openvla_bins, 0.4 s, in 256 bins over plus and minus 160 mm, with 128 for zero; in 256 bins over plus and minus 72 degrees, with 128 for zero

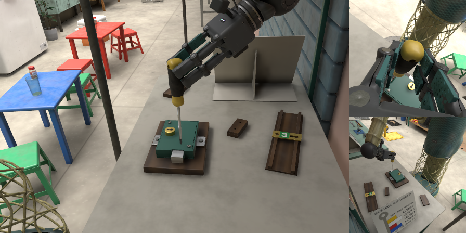R 18 -96 617, -77 62 15, -26 -53 81, 32. Camera 1276, -8 -85 -52

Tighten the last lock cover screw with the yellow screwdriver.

130 127 131 126 96 107 46
